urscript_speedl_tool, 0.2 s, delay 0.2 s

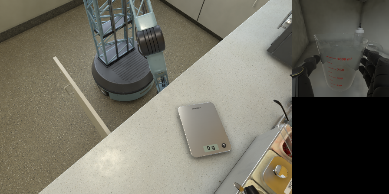R 292 1083 352, 40 14 -91, -91 0 -41, 125, tips 0 -75 176, 30 72 178, 0 73 178, -30 73 178. Camera 1157, 5 88 48, 100 -5 0

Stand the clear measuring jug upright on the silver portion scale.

speedl(in_tool([-0.002, 0.001, 0.005, 0.00, 0.00, 0.00]), a=5)
rq_move(79)
set_thumb([0.000, -0.054, 0.000])
set_index([0.000, 0.025, 0.004])
set_middle([0.000, -0.035, 0.000])
set_ring([0.000, -0.031, 0.000])
